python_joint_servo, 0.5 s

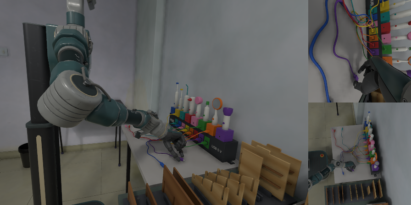R joints 7 61 -43 109 -2 -40 19, 487 -303 17, 38 -48 -79, 78 62 0, 14, tips 15 26 124, 15 67 126, 6 43 74, -10 40 66, -21 39 60. Torso joints 769. Base. Camera 153 -820 355, 35 92 -17, 94 -34 6
arm.servo_j([0.120, 1.071, -0.753, 1.904, -0.035, -0.695, 0.330])
arm.gripper.move(0.014)
arm.move_thumb(0.015, 0.026, 0.124)
arm.move_index(0.015, 0.067, 0.126)
arm.move_middle(0.006, 0.043, 0.074)
arm.move_ring(-0.010, 0.040, 0.066)
arm.move_little(-0.021, 0.039, 0.060)
torso.move(0.769)
base.move(0.000, 0.000, 0.000)

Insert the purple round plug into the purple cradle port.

arm.servo_j([0.116, 1.057, -0.754, 1.887, -0.046, -0.686, 0.331])
arm.gripper.move(0.015)
arm.move_little(-0.021, 0.039, 0.059)
